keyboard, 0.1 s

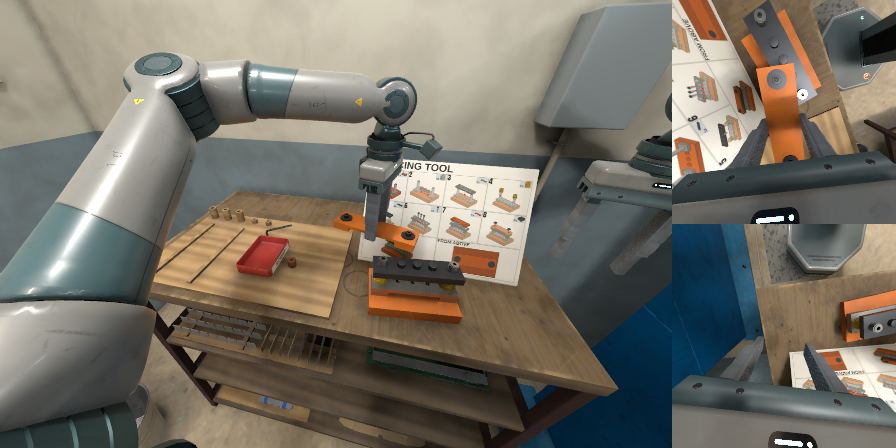R 458 278 305, 0 100 0, -88 0 47, 74. L 92 297 430, 0 100 0, -49 0 -87, 56. Base. Head 22 33. Camera 463, 0 55 83, 100 0 0

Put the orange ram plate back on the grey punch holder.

L> d17 s12 q4 x10
